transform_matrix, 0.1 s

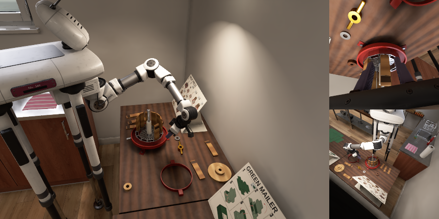R 526 -297 960, -12 49 -86, -93 -36 -8, 44. Base. Camera -54 -949 1730, 52 64 -57, 78 -63 2
matrix: 0.347 -0.930 -0.116 0.526 -0.794 -0.358 0.491 -0.297 -0.498 -0.079 -0.863 0.960; gripper: 0.044
base: 0.000 0.000 0.000

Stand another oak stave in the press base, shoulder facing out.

matrix: 0.664 -0.720 -0.204 0.566 -0.638 -0.687 0.349 -0.334 -0.391 -0.101 -0.915 0.966
